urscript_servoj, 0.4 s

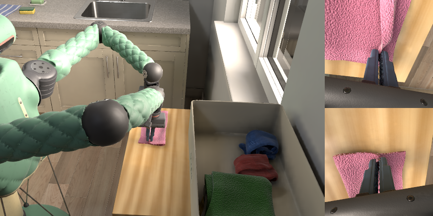R joints 112 -5 -111 101 -67 65 165, 542 297 27, -7 -2 -100, -93 -36 7, 5. L joints 69 93 -71 134 92 -90 -36, 473 489 27, -7 -2 -100, -97 -23 7, 4. Torso joints 461. Camera 897 -751 933, -23 79 -56, 96 29 3
servoj([1.9586, -0.0818, -1.9354, 1.7621, -1.1613, 1.1355, 2.8719]) # right
rq_move(244) # right
servoj([1.2015, 1.6254, -1.2363, 2.3339, 1.6120, -1.5750, -0.6221]) # left
rq_move(245) # left
set_torso([0.461])

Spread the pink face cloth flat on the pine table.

servoj([1.9596, -0.0840, -1.9347, 1.7653, -1.1615, 1.1341, 2.8762]) # right
rq_move(241) # right
servoj([1.1946, 1.6599, -1.2344, 2.3702, 1.6171, -1.5639, -0.6191]) # left
rq_move(242) # left
